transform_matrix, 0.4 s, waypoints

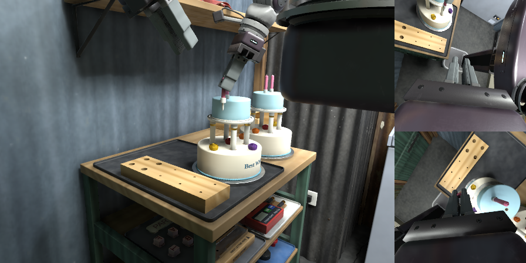R 379 -68 272, 28 32 -91, 76 -65 0, 9. L 318 141 355, -20 -57 -79, -95 -8 29, 14. Base. Camera -9 472 323, 64 -73 -25, -75 -67 2
right matrix: 0.584 0.764 0.275 0.379 0.692 -0.645 0.324 -0.068 0.425 0.001 -0.905 0.272; gripper: 0.009
left matrix: 0.233 -0.952 -0.196 0.318 -0.815 -0.081 -0.574 0.141 0.531 0.294 -0.795 0.355; gripper: 0.014
base: 0.000 0.000 0.000

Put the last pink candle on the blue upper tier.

right matrix: 0.587 0.764 0.267 0.409 0.692 -0.645 0.325 -0.193 0.421 -0.006 -0.907 0.321; gripper: 0.007
left matrix: 0.233 -0.953 -0.196 0.319 -0.815 -0.082 -0.573 0.141 0.530 0.293 -0.796 0.355
